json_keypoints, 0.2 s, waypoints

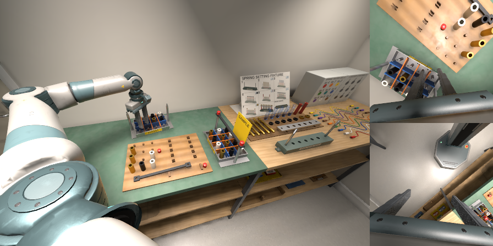R 444 -274 329, 0 0 -100, 0 100 0, 128. L 463 608 106, 1 1 -100, -99 -16 -1, 38. Base. Head 37 39. Camera 123 53 604, 62 47 -63, 60 -80 0
{"right": {"points": [443.9, -274.4, 449.5, 443.5, -348.4, 329.5, 443.6, -200.4, 329.5]}, "left": {"points": [462.1, 606.9, 226.0, 434.1, 603.2, 105.8, 491.6, 612.7, 106.2]}, "base": [0.0, 0.0, 0.000], "head": [0.644, 0.679]}

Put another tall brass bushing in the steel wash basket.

{"right": {"points": [443.7, -274.6, 449.5, 443.5, -348.5, 329.4, 443.6, -200.5, 329.5]}, "left": {"points": [399.6, 583.2, 221.2, 370.7, 578.3, 101.3, 428.2, 587.9, 101.2]}}
